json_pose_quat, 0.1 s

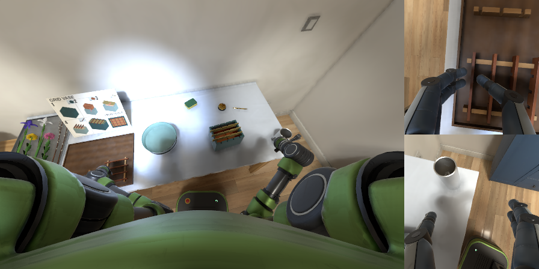R 381 -446 218, 19 -49 -85, -86 -49 9, 126, tips 0 -75 146, 12 74 147, -12 74 147. L 240 571 56, -14 29 -95, 97 21 -8, 17, tips 0 18 145, 12 -16 146, -12 -17 146. Base. Camera 96 1 909, 48 0 -88, 0 -100 0
{"right": {"position": [0.381, -0.446, 0.218], "rotation": [0.173, 0.838, -0.472, 0.213], "gripper": 0.126, "thumb": [0.000, -0.075, 0.146], "index": [0.012, 0.074, 0.147], "middle": [-0.012, 0.074, 0.147]}, "left": {"position": [0.240, 0.571, 0.056], "rotation": [0.149, -0.623, -0.764, -0.072], "gripper": 0.017, "thumb": [0.000, 0.018, 0.145], "index": [0.012, -0.016, 0.146], "middle": [-0.012, -0.017, 0.146]}, "base": [0.000, 0.000, 0.000]}

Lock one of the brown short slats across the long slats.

{"right": {"position": [0.381, -0.446, 0.217]}, "left": {"position": [0.240, 0.572, 0.055], "rotation": [0.152, -0.623, -0.764, -0.072], "thumb": [0.000, 0.018, 0.146], "index": [0.012, -0.017, 0.146]}}
